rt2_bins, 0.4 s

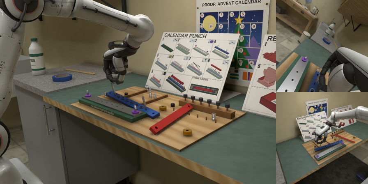R 606 157 948, 1 18 -98, 9 98 19, 0, tips 25 56 152, 27 76 154, 9 62 93, -14 58 83, -31 59 75. Base. Camera -57 -750 1229, 63 72 -28, 74 -67 -5

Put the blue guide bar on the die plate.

0 128 128 131 128 127 73 233 128 122 129 127 134 129 128 128 132 128 128 132 128 127 130 128 128 128
